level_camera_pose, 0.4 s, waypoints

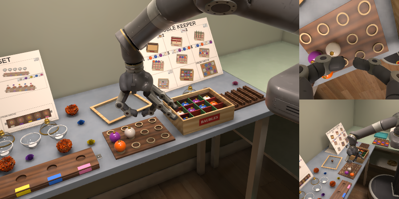R -72 556 877, 1 100 0, 100 -1 -8, 12, tips 0 -19 158, 30 124 157, 0 17 161, -30 122 159. Base. Camera 1455, -3 49 87, 100 7 0
R482639469501600500600499492012t500500500i500500500m500500500r500500500 B500500500

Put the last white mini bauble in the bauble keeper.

R472643467500600500600500498013r500504496
